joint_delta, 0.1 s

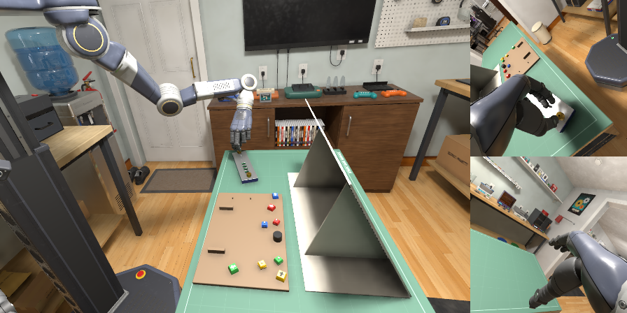R joints 59 96 -135 128 -23 -74 127, 485 -236 250, 64 -5 -77, 76 -5 64, 96, tips 15 -12 123, 21 106 124, 4 106 125, -13 107 122, -28 104 102. L joints 69 47 -35 48 56 -109 -120, 371 494 57, 0 0 -100, -15 99 0, 20, tips 15 -29 124, 23 -65 125, 6 -65 126, -10 -41 66, -22 -39 59. Torso joints 690. Base. Camera 734 -234 471, -40 77 -49, 90 43 -7

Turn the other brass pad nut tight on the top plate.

Rt500500500i500500500m500500500r500500500 L540438546590485548649501t500500500i500500500m500500500r500500500l501500499
